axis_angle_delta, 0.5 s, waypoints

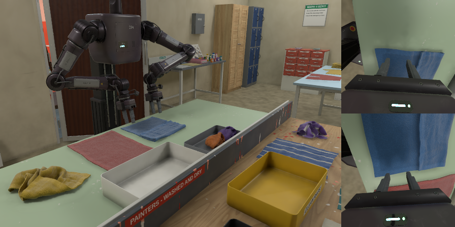R 256 -120 62, 25 0 -97, 97 -1 25, 45. L 252 111 62, 24 0 -97, 97 -1 24, 46. Base. Camera 1298 -1048 562, -60 74 -31, 78 63 0

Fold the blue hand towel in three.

right position: -4.7 0.2 -2.6; rotation: 0.00 1.00 0.01 10.6
left position: -4.6 0.1 -2.6; rotation: 0.00 1.00 0.00 9.7
base: 0.0 0.0 0.0
